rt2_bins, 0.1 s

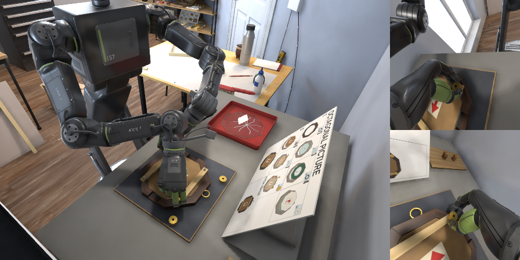R 598 -180 53, 1 0 -100, 69 -73 0, 16, tips 14 31 124, 24 62 125, 6 62 126, -10 42 56, -22 42 51. L 435 -57 54, 0 0 -100, 60 80 0, 15, tips 16 -32 125, 23 -61 125, 6 -64 125, -10 -42 56, -22 -42 51. Base. Camera 879 -453 632, -50 59 -64, 74 67 4

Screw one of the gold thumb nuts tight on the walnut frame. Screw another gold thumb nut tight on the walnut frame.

0 128 128 128 128 128 128 252 128 128 128 128 128 128 128 128 128 128 128 128 128 128 128 128 128 128 128 128 128 255 128 128 128 128 128 128 128 128 128 128 128 128 128 128 128 128 128 128
